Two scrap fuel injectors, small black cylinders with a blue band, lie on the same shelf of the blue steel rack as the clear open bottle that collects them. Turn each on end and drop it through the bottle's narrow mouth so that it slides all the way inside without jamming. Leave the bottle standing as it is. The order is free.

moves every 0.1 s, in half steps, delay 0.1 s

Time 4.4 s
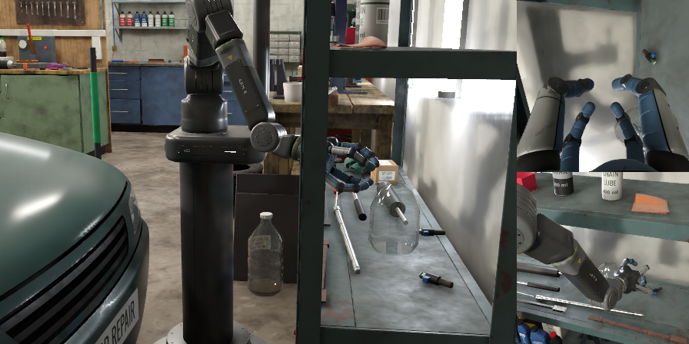C513 R565574568587523456522561576043t500470647i530500646m500530646r470500646e471486629

R542476447580550429500
R536480445585552424500
R527484442588554416500
R520490443591556411500
R512498443594556407500e498556477
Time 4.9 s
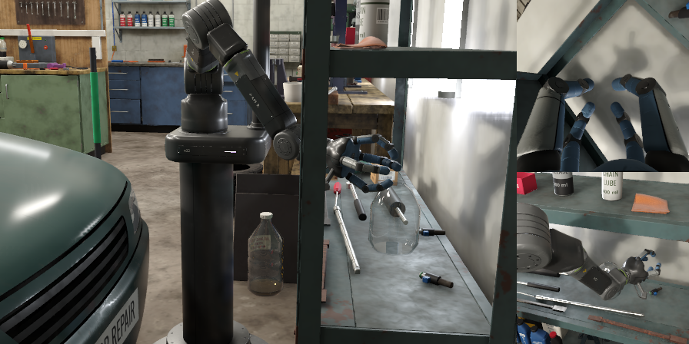C513 R573569556576511435566487574043t500470647i530500646m500530646r470500646e470496624

R504506446596558403500e500554480
R495518448597560399500e497554481
R488528453598562396500e495558483
R485538461596564395500e493558482
R483544471596566395500e492558486
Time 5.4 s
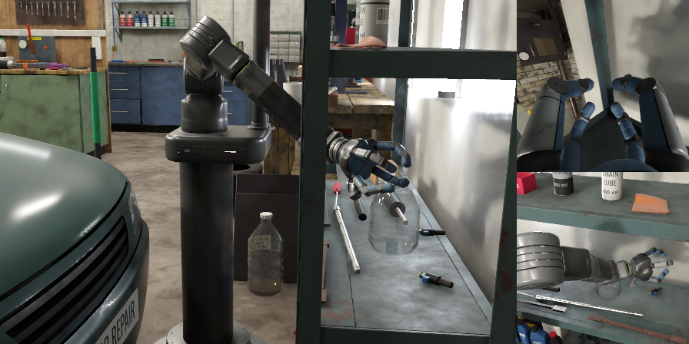C513 R573572545552519417544411508043t500470647i530500646m500530646r470500646e469508620

R483552481594568397500e492558488
R483556491591570398500e492556490
R486558500588570404500e491554492
R490558508586570408500e491552494
R493556515583568413500e491550494
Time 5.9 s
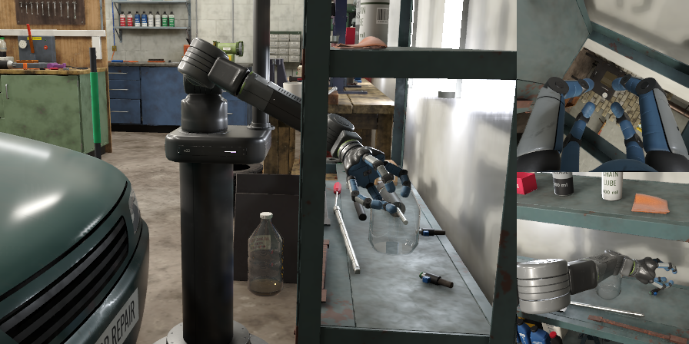C513 R569584542533546418463426444043t500470647i530500646m500530646r470500646e467520618

R498552522579566419500e491548496
R501546527576564426500e490544498
R505538529571560433500e492540499
R507532530565556441500
R509526528560552450500
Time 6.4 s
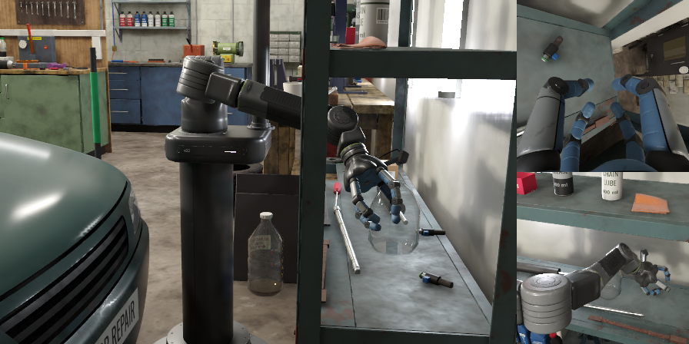C513 R569595547531571437413495452043t500470647i530500646m500530646r470500646e465529617

R508520526552546457500
R508514524545540463500
R507510519538532468500
R507508516531524475500
R506504511523518484500
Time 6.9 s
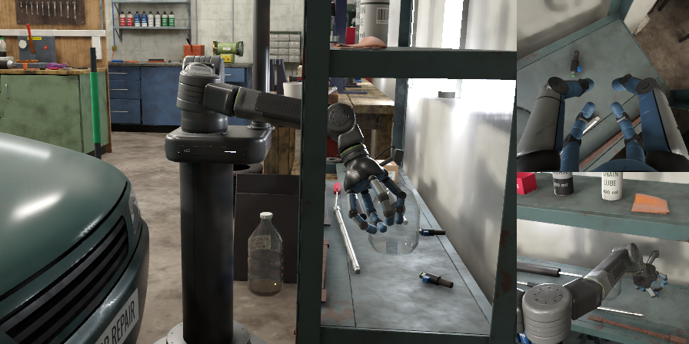C513 R570598553536581454407534486043t500470647i530500646m500530646r470500646e464535617

R505502507514510490500
hold
hold
hold
R506506499
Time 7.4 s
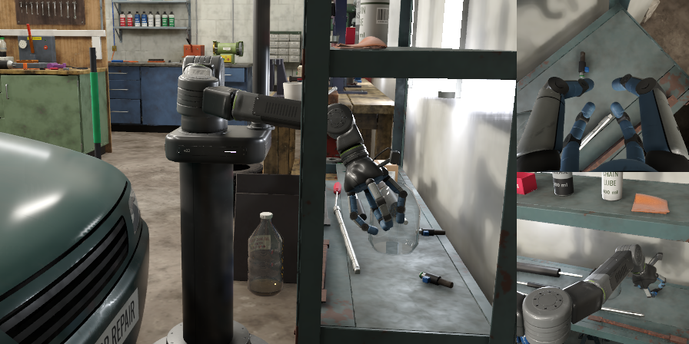C513 R571599554539582459409540495043t500470647i530500646m500530646r470500646e464536617

R516512499
R537524498498500498500
R553536497496502497500
R576550497494502497500
R588558495495502495500
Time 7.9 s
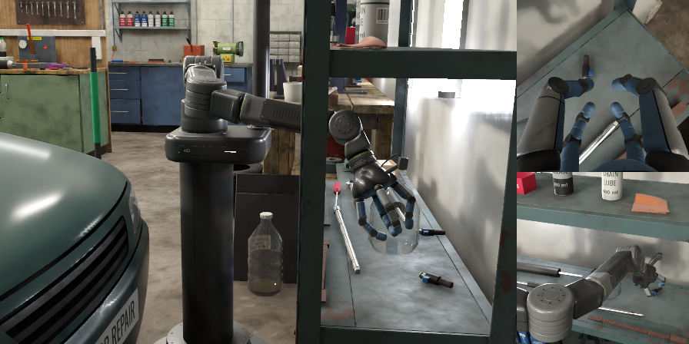C513 R579604554539581457409541495043t500470647i530500646m500530646r470500646e472539618

R588556495495500495500
R576550495
R555538498496500497500
R539526499
R520514500
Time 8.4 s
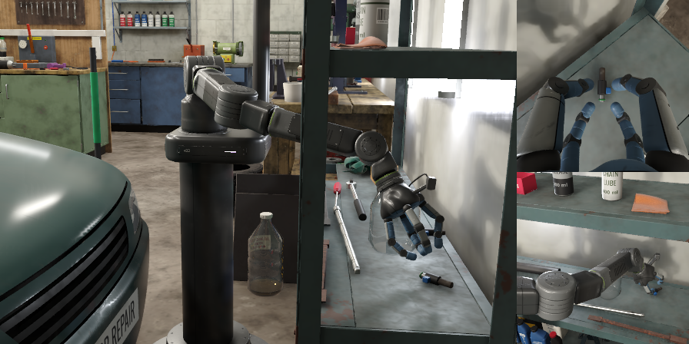C513 R594614553541579455410543494043t500470647i530500646m500530646r470500646e489544623

hold
R502500498498500500500
R500500500
hold
hold
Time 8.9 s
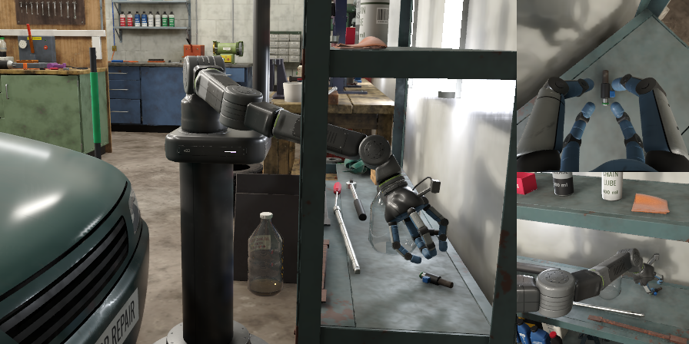C513 R595615553541579455410543493043t500470647i530500646m500530646r470500646e491545624

R498502498
R497506495
R495514493
R493520493
R495528493
R497532495
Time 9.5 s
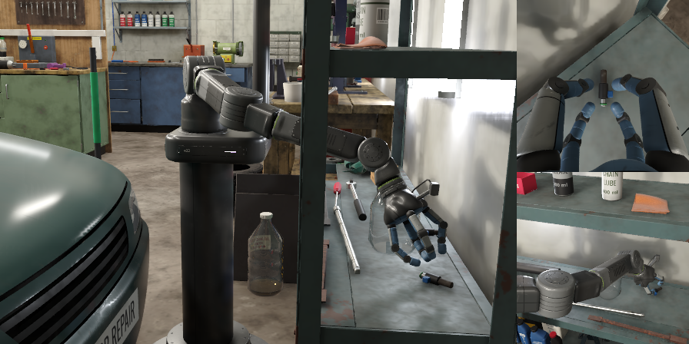C513 R594617552541579454410543493043t500470647i530500646m500530646r470500646e491546625

R498536498
R500534500
R500526500
R500518502
hold
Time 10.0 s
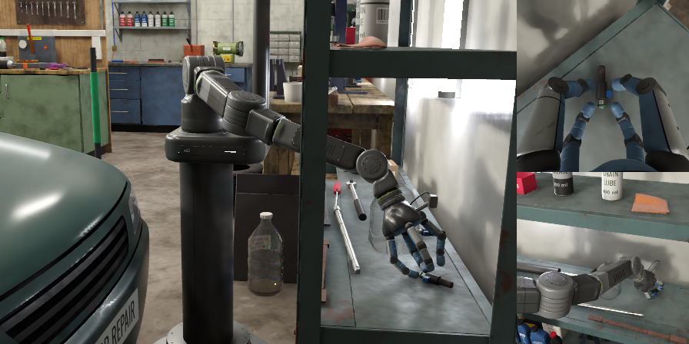C513 R594623551541579455410543493043t500470647i530500646m500530646r470500646e493549626

R500504500
hold
Rt500503500i498500501m500498501r502500501
Rt500509500i493500501m500493501r507500501
Rt500512500i489500500m500489500r511500500
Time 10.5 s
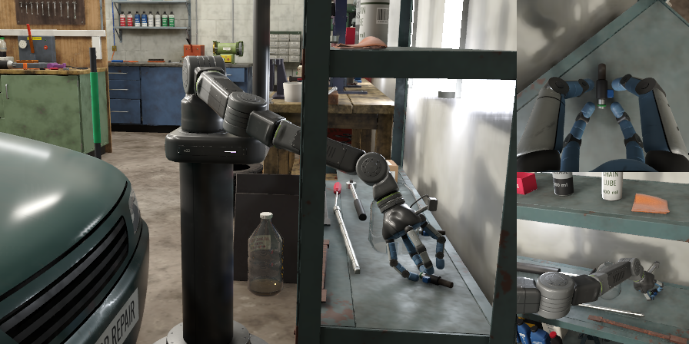C513 R594624552541579454410543493039t500473647i528500647m500528647r472500647e493549626

Rt500502499i497500499m500497499r503500499
Rt500505498i491500497m500491497r509500497
Rt500503500i496500500m500496500r504500500
Rt500503499i497500499m500497499r503500499
Rt500504499i495500498m500495498r505500498
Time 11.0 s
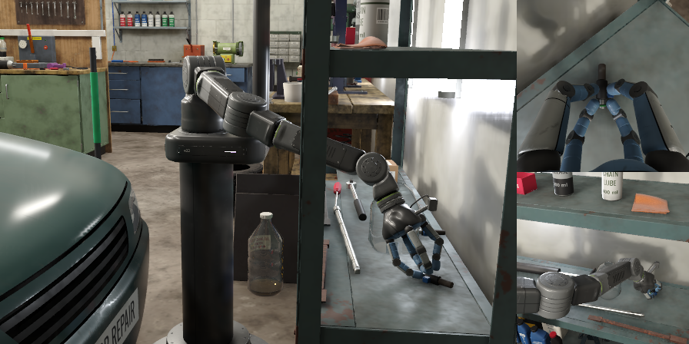C513 R594624552541579454410543493021t500482646i519500646m500519646r481500646e493549626

Rt500499500i501500500m500501500r499500500
Rt500502500i497500500m500497500r503500500
Rt500504499i494500498m500494498r506500498
Rt500500501i501500501m500501501r499500501
Rt500499500i500500501m500500501r500500501
Rt500501499i497500499m500497499r503500499
Rt500507497i490500496m500490496r510500496
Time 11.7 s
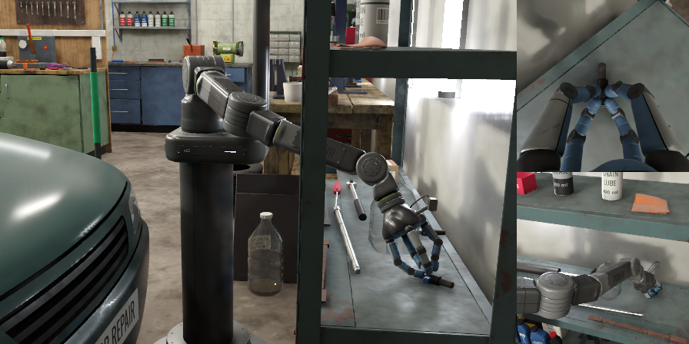C513 R594624552541579454410543493017t500484646i516500646m500516646r484500646e493549626

R500502500t500499501i502500501m500502501r498500501
Rt500498501i501500501m499500500r500501500
R500504500t500495503i507500504m498505503r495502503
R500504500i504500502m499503502r497501502
hold
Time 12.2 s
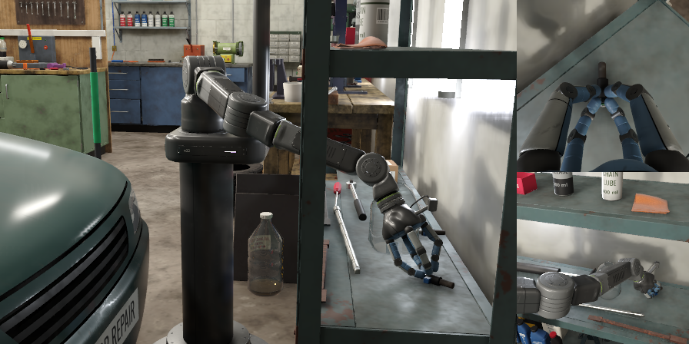C513 R594625551541579454410543493016t500484646i515500646m500515646r484500646e494549626

R500504500
Rm500502500r498500500
hold
Rm499502500
Rm499502501
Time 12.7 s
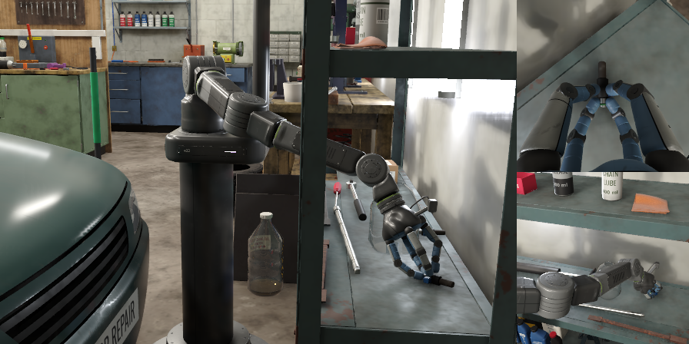C513 R594625551541579454410543493019t500483647i517500647m501517646r482499646e494550627

hold
Rr500501500
Rm500499500
hold
Rr501500500
hold
Rm500499499
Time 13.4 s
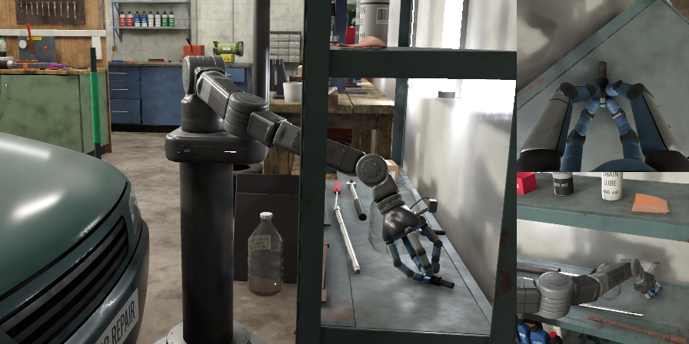C513 R594625551541579454410543493020t500483647i517500647m500518647r482500647e494550627

hold
R498500502500498500500
R495500505500496500500
R490498512500492500500m499499500
R484498522502486500500
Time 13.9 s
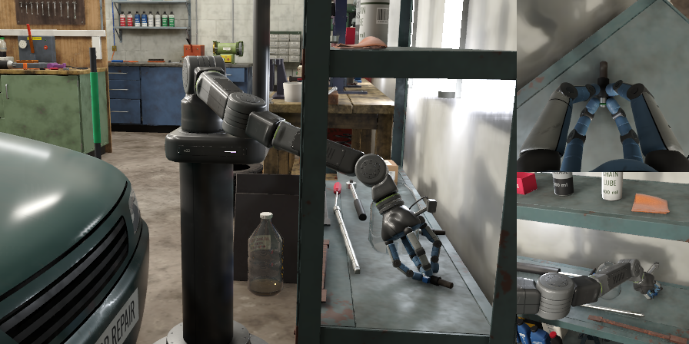C513 R594625552542579455410543492020t500483647i517500647m500518647r482500647e492550626

R477498528502480500500r500501500
R469498535502472502500
R465498536502468502500m500498499e426506483
R463498536502462502500
R463500534502460502500r501501500
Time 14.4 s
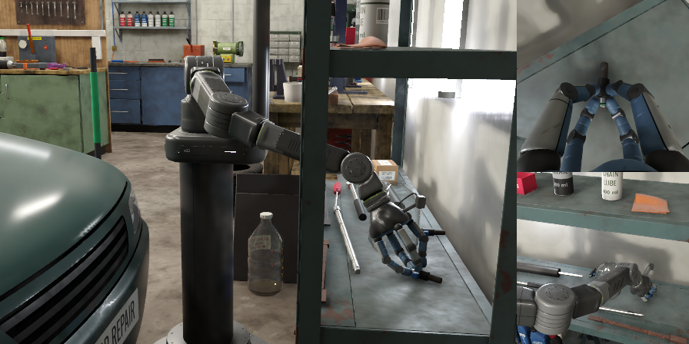C513 R588625559549580465413542475019t500483647i517500647m500518647r482500647e478550622

R465498528502458502500
R465498526502458502500e453496492
R464498520502456502500r501501499e460494495
R464498518502456502500
R465498514502456502500
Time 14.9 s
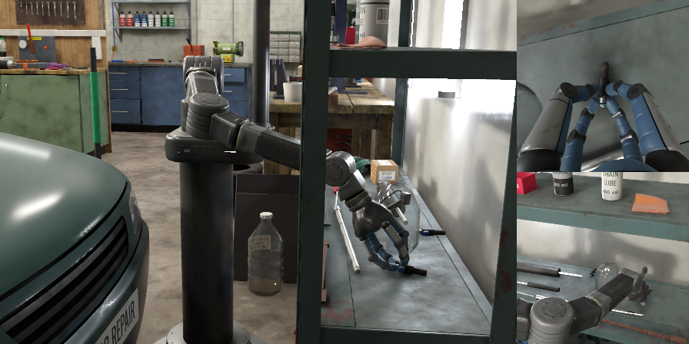C513 R580625565556581482424541450019t500483647i517500647m500518647r482500647e468550620

R467498512502456500500
R468498509502456502500
R470500507502458502500e498504502
R473498505500460502500e504496499
R477498504500468500500e504496499
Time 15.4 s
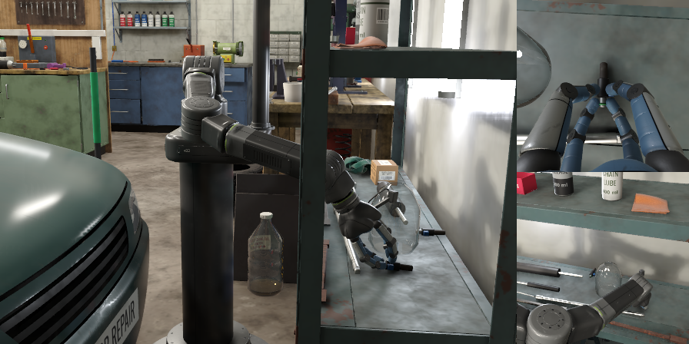C513 R574624567558582500442541429019t500483647i517500647m500518647r482500646e466552620

R483498503500476500500
R489498502500484500500t500495500i505500500m499504500r495501500
R496498501t500489500i511500500m499511500r488501500
R498496500t500486500i514500500m499517499r483501499
R500494500m500513500r488500500
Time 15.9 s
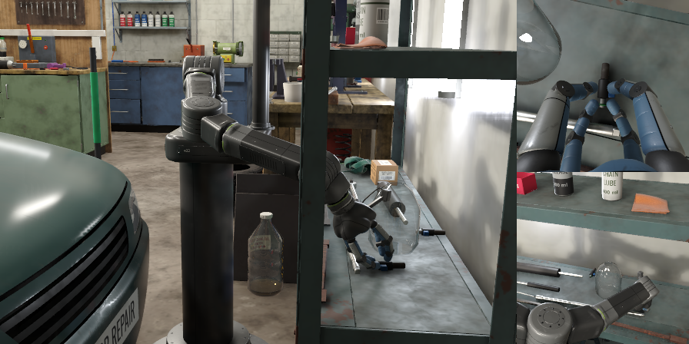C513 R571624568557582507451541423036t500474647i525500647m499526646r474501646e466552620

R500488500i507500500m501507500r494499500
R500480500500500502500r498499501
R504474501499502506500
R508468499496502511500
R516470501493504519500r501500500
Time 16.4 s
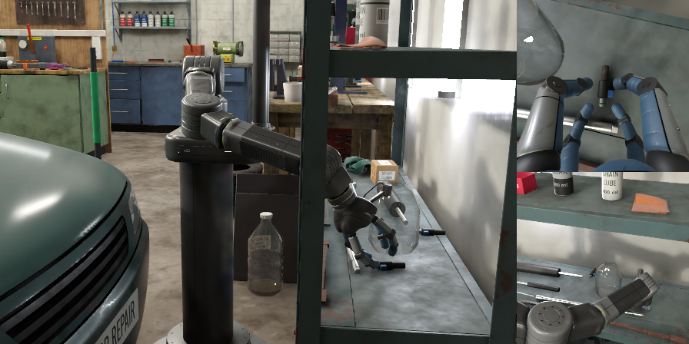C513 R572620568555583506449539423048t500468647i532500647m500532646r467500647e467548620

R522476502489504527500
R528488503485504536500
R532494502485506540500
R534498502482506544500
R535498500482506544500
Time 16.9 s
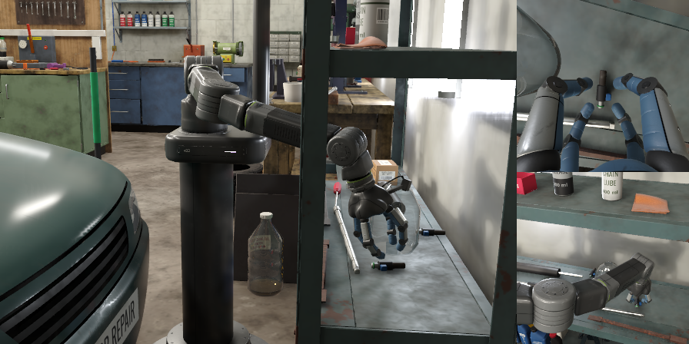C513 R577617568534594496440518422048t500468647i532500647m500532646r468500647e481538620

R534498502482506544500
R530498501485506540500
R526500503486506532500
R518500501490504523500
R510500500494502513500
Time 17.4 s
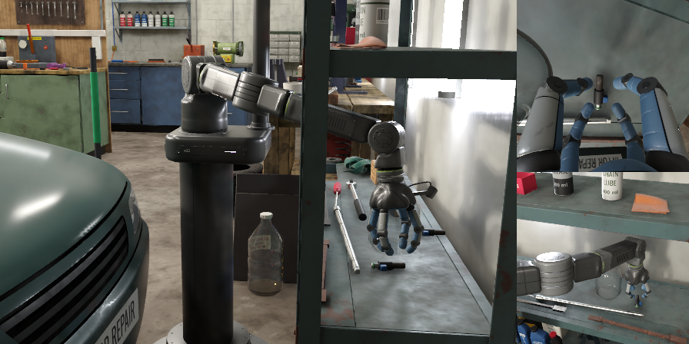C513 R582617568508598484435493424048t500468647i532500647m500532646r468500647e503536629

hold
hold
R500500500
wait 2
R500504500
R500508500500502500500
R500516500
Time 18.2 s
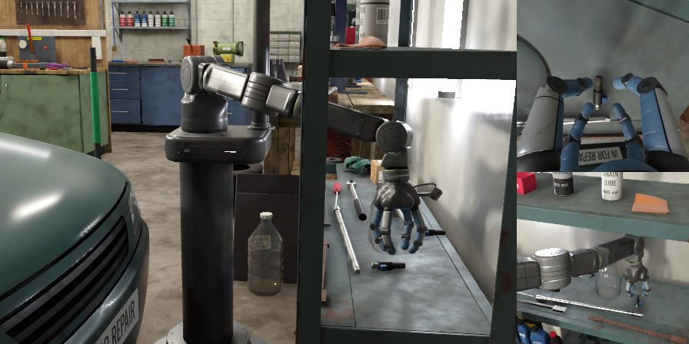C513 R582617568505598483435490424048t500468647i532500647m500532646r468500647e506537631

R500524500500504500500
R500534500500506498500
R500538500500508498500
R498538500498508498500
R498532500498508498500
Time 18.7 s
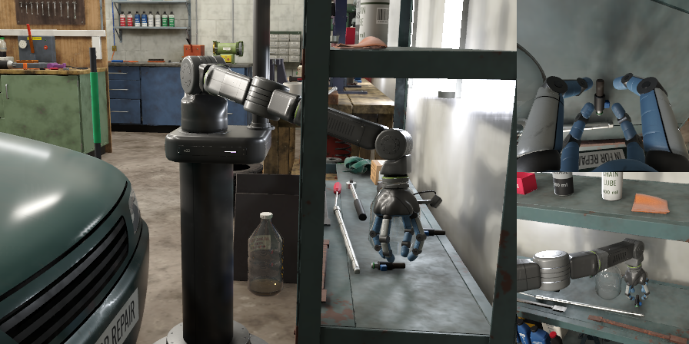C513 R582623568505598483432491427048t500468647i532500647m500532646r468500647e508541632

R498524502
R500514500
hold
R500506500
Rr499500501
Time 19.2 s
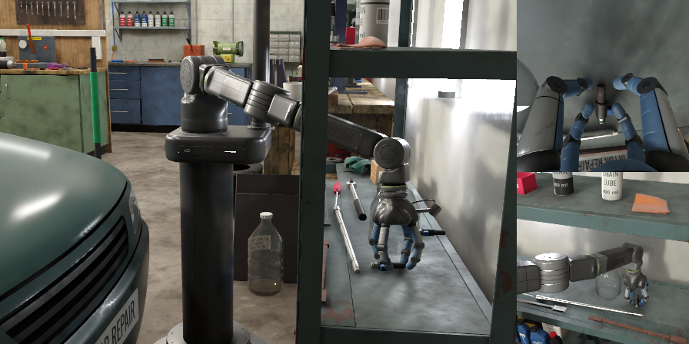C513 R582627568506598482430491429048t500468647i532500647m500532646r469500646e508542633

Rt500503500i497500500m500498501r501500501
Rt500506500i495500500m500496501r503500501
R502504500500500500500i495500500m500496500r504500501
Rt500506500i495500500m500494500r504500501
Rt500506500i495500500m500494500r504500501
R500504500t500506500i495500500r504500500
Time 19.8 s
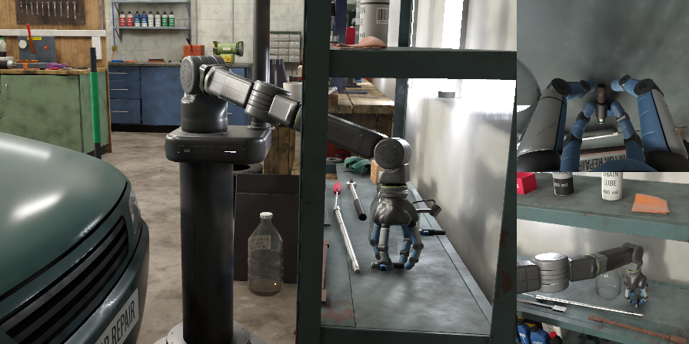C513 R582627568505598483430491429037t500475647i527500647m500528647r473500646e509542633

Rt500506500i495500500m500494500r505500500
Rt500506500i495500500m500494500r505500500
Rt500506500i494500500m499497500r499500501
Rt500506499i494500499m499500499r498500500
Rt500501499i498500499m499496498r501500499
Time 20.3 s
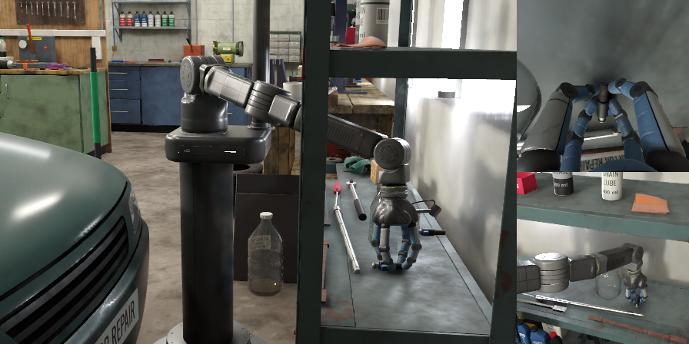C513 R582627568505598482430491429023t500484647i521500647m501523648r477500647e508542633

Rt500504498i494500497m499490497r507500498
Rt500506496i489499494m499485494r512500495
Rt500509496i487499494m499484494r514501495
hold
Ri490499496m498487494
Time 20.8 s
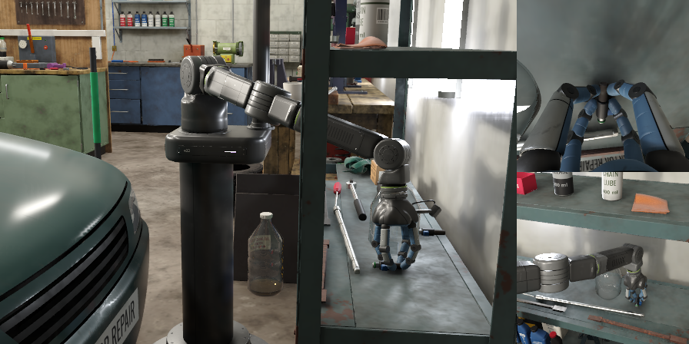C513 R582627568505598482430491429020t500485646i518501646m502520647r479499646e508542633

Rt500508496
Ri491498496m497487494r511503495
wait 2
R500498500
R500494500
R498488500
R496478499
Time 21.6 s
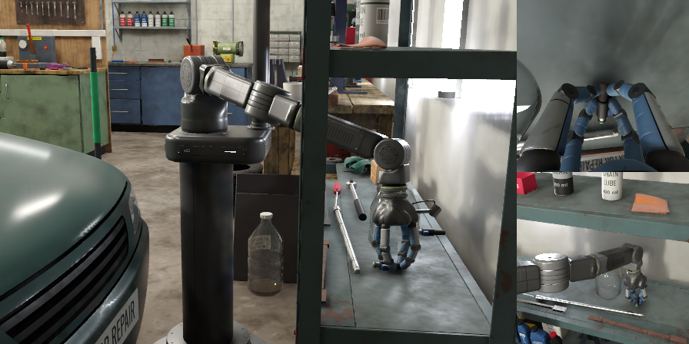C513 R582627568505598482430491429020t500485646i518501646m502520647r480499646e508542633

R494470501t500509495i491497496m496487494r511504495
R491462503
R489462504
R487464504
R489474502
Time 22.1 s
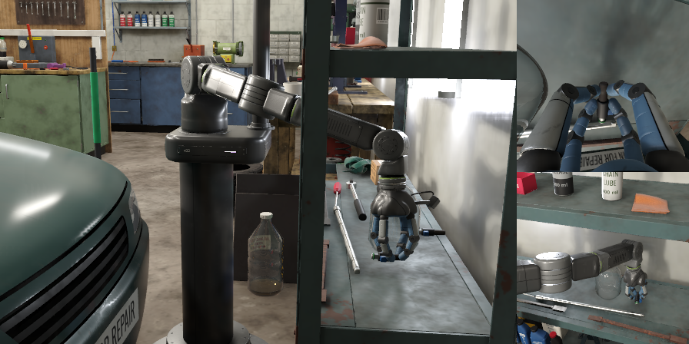C513 R581620569506598482430491429019t500485646i518501646m502520647r480499646e502536628

R491482503i491496496m495487494
R496490501
hold
hold
hold
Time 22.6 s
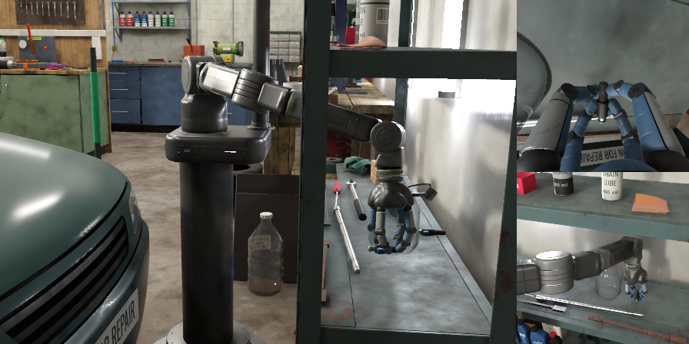C513 R579617569505598482430491429020t500485646i518500646m502520647r480499646e500534627

R500498500500502498500
R498496502499504496500i492496497m494487494r512505495
R494490499498508489500
R488486498495510485500
R484480497494516479500
R482476501491520472500
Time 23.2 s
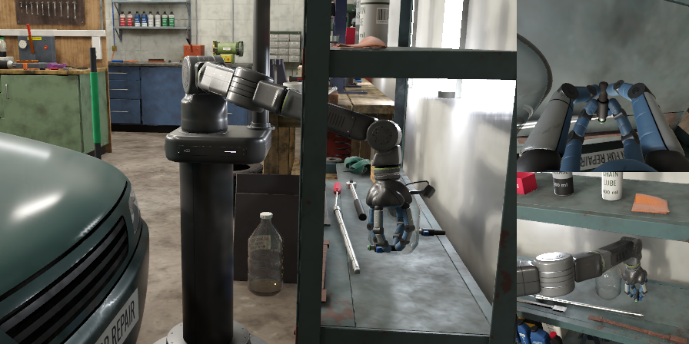C513 R578616569511597480427494432020t500485646i518500646m502520647r479499646e492531623

R478470500490524468500
R477466504490524464500
R478460512489522461500i493495496e396468481
R480454523489520459500
R485442540489516457500
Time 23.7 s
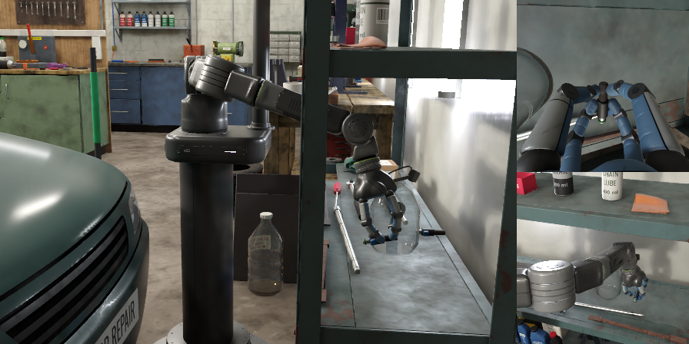C513 R574609569530591470417509445020t500485646i518500646m502520647r479499646e471524618

R488434555490512455500
R491424572490508455500i493495497m493486493r513506494e402472505
R495420582488506453500e401490509
R498414591488502453500e403514511
R501412596486502453500r512506495e408536512
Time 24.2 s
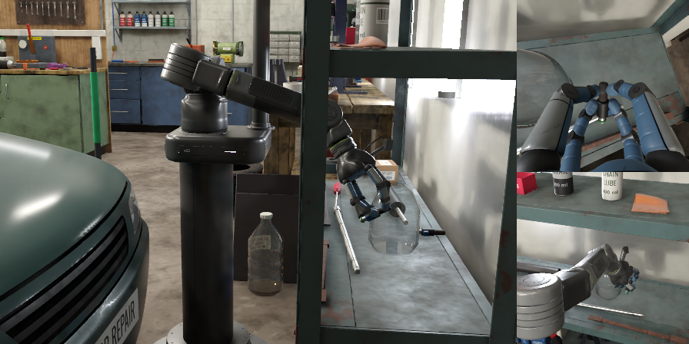C513 R573594582554574460419531450020t500485646i518500645m501520647r479499646e450520618

R501408598486500453500e416558516
R503410596486500453500e426576517
R505418586486500453500
R509430577486500451500
R516446560486500451500
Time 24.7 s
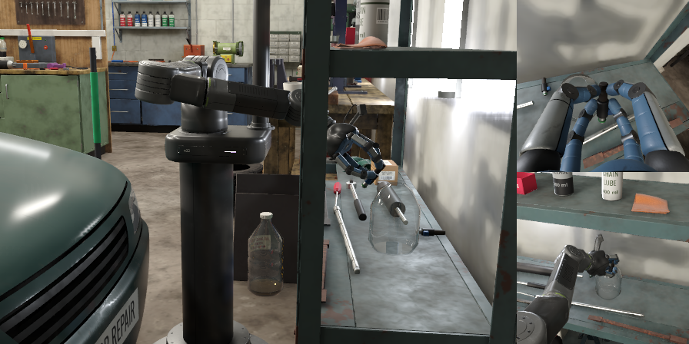C513 R574575601575548454434552446020t500485646i518500645m501520647r479499646e436535621

R521464544486500451500e485620528
R530484524486500455500e501612529
R537500509485498457500e513602529
R541512495487498461500e522594526
R543518489488498465500e528582525
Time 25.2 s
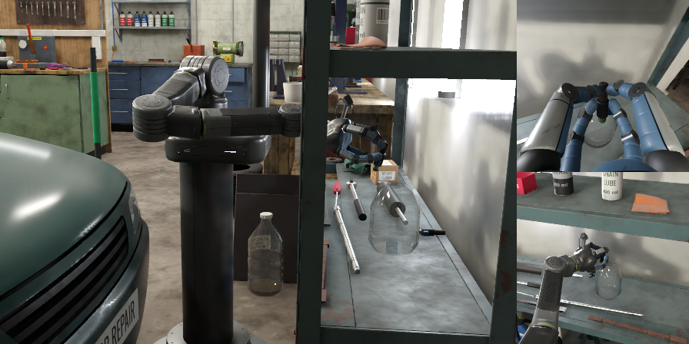C513 R579568608586516451454566441020t500485646i518500645m501520647r479499646e435558627

R539518487489498472500e531566522
R533514488490498478500i494495498r512506494e528548515
R522510490492500486500e521526508
R516506493495500493500e516510501
Re509500497
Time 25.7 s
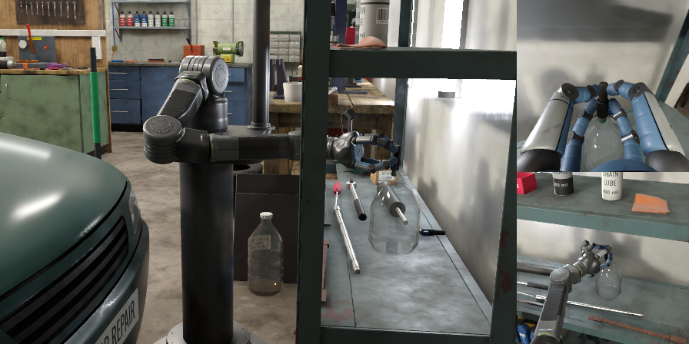C513 R587571606587498451466569436020t500485646i518500646m502520647r480499646e441567630

hold
hold
hold
R500502500e501494496
R500506500e503490494
R500512500e503488492
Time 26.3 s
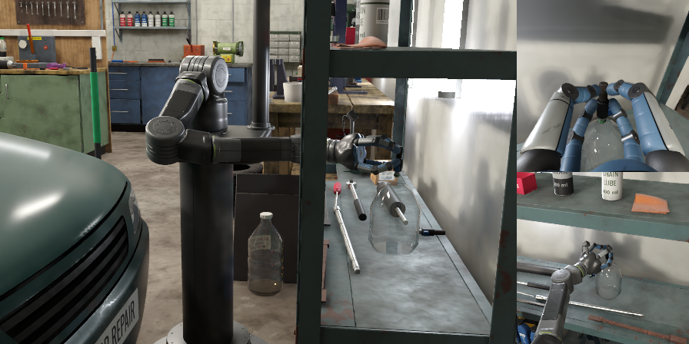C513 R587571605587497451466568435020t500485646i518500646m501520647r480499646e441566629

R502516500500500498500e505488493
R502520500e505490493
R500522500e505490493
R500524500e505492495
R500524500e505492495
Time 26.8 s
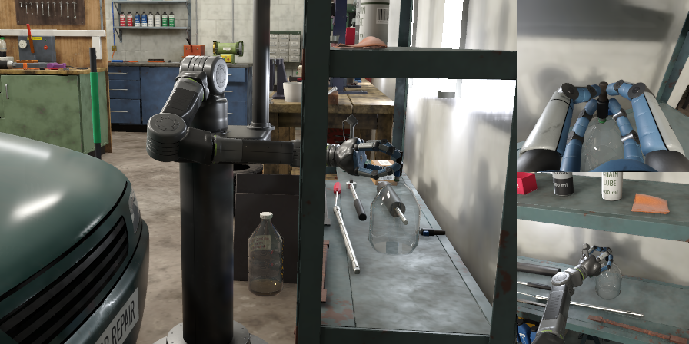C513 R587575605587496451467569435020t500485646i518500646m501520647r480499646e442564628

R500522500e507490493
R500518500e508488491
R500512500e508484491
R500508500t500507496i495497498m497489495r509503496e508482489
Rt500502499i498499500m498496499r503502499
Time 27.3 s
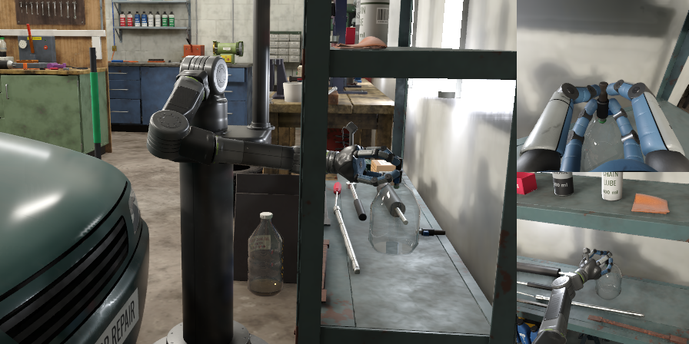C513 R587579605587496451467569435020t500485646i518500646m502520647r479499646e444562626

Rt500499500i501500500m500501500r499500500
Rt500499500i501500500m499501500
Rt500498500i502499500m499502500r498500500
R500500500t500498500i503499500m499502500r498501500
Rt500492500i507499500m499505499r494501500
